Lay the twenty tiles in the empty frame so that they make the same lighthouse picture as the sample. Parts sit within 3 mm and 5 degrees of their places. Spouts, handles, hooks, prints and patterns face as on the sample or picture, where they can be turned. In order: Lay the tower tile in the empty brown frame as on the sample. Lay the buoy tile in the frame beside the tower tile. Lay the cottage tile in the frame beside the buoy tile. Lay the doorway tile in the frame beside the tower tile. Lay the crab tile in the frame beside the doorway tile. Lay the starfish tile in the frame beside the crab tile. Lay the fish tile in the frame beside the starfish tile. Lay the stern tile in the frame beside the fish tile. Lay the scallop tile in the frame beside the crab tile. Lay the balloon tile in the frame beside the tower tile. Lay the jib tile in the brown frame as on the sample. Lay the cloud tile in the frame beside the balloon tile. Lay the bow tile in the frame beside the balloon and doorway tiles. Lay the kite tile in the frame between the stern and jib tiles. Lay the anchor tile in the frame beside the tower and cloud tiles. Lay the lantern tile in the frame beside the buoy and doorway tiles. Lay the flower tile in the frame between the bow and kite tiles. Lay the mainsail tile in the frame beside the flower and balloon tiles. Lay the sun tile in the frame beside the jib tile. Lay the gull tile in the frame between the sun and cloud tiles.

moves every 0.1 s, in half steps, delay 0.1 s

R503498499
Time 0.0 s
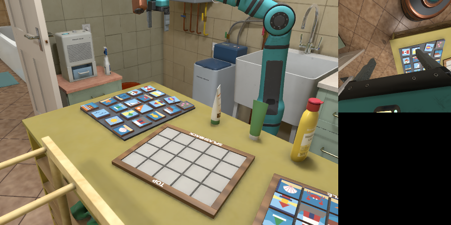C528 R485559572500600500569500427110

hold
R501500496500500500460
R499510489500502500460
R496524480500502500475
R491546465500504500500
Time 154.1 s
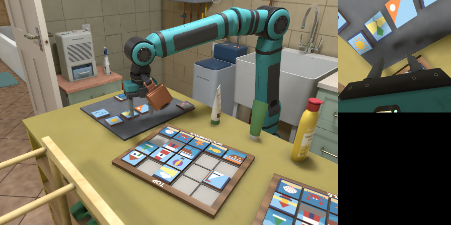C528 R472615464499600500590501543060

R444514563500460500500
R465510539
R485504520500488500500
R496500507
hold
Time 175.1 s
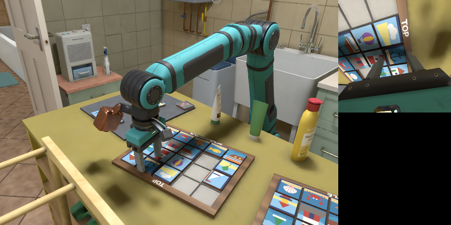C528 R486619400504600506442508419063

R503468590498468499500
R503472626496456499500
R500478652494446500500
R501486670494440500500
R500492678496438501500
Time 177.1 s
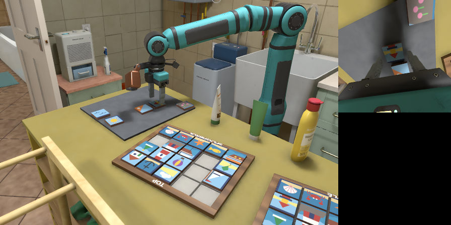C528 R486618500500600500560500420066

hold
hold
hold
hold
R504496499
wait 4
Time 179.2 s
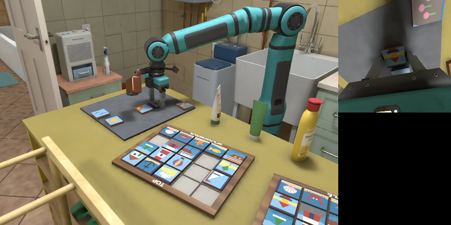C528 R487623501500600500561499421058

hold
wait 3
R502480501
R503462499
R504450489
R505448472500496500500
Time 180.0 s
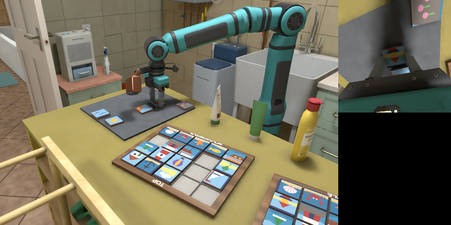C528 R486622501500600500561499421054

R506456439500492500500
R509464401499486497500
R512474360497482497500
R516480332495478496500
R518492314495476496500
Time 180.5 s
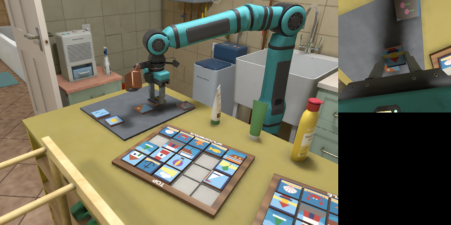C528 R487614489501600500565499424054

R517500303493476496500
R517512303494474494500
R518518307494476494500
R517524328493478496500
R515526357495482496500
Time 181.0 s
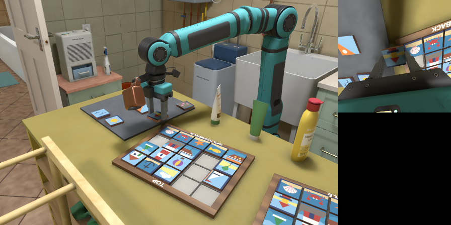C528 R490615450505600497577495436054

R512522398494486498500
R508518435
hold
hold
hold
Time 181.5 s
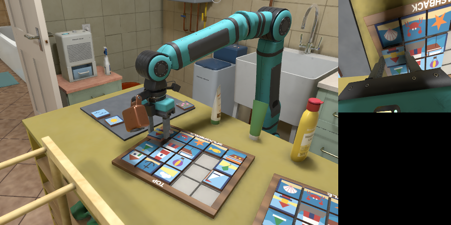C528 R492619433506600495581492442054

hold
hold
R502498501
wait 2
R502504501
R501510503
R499514502502498501500
R499514502
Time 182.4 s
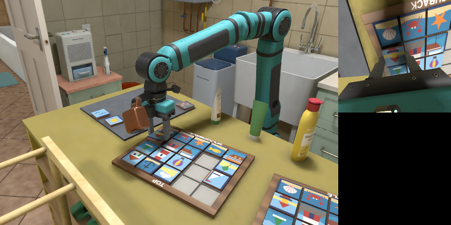C528 R492620433506600495581492443054

R500510500
R502508501500500500500
hold
R501500503
hold
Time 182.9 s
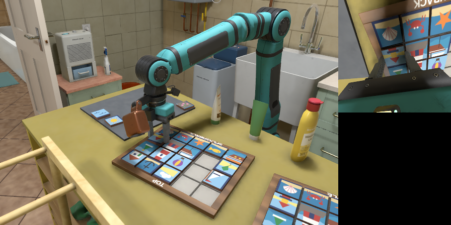C528 R491622433506600496582492443054

hold
hold
R502498501500500500510
R502498501500500500509
hold
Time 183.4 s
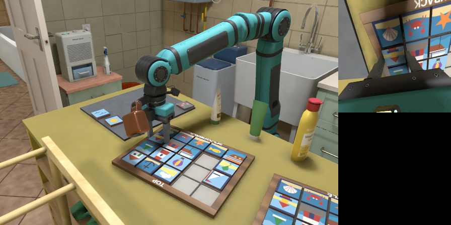C528 R491622433506600496582492443063

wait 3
R502484501
R501470503
R505458510500502500500
R511456523500504500503
R521460550502508501500
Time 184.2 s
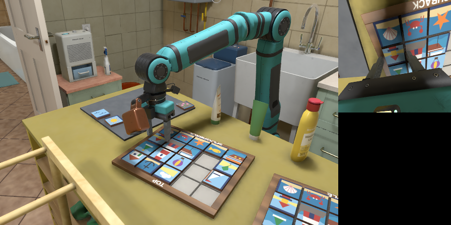C528 R491619433507600496582492443063

R532466579501510503500
R544472611503514503500
R554480633503518503500
R559486647505520504500
R561494654505522504500
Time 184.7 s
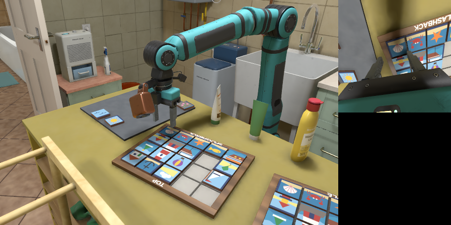C528 R498613450505600496577494436066

R562502657505522504500
R563508659505522504500
R562514657505522504500
R560518650504522506500
R554520633504518506500
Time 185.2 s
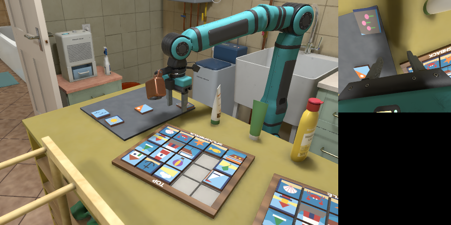C528 R509614480502600498567497426066

R546520611503516503500
R532516579
R520512551502506501500
hold
R506502513502502501500
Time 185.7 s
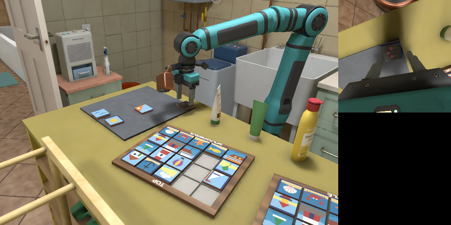C528 R516618497500600499561499420066

hold
hold
hold
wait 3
R499510502
R499518502499500502500
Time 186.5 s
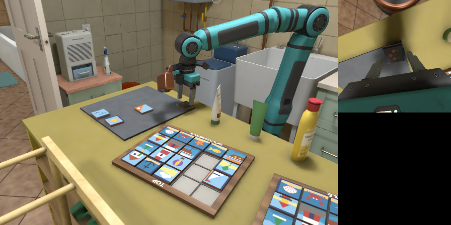C528 R517618498500600500560500420066

R499526502
R501524503
R502518501
R502512501
hold
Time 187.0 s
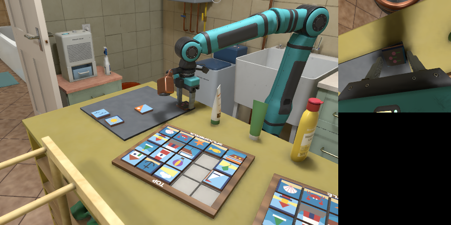C528 R516622498500600500560500420066

hold
hold
R502498501500500500480
hold
hold
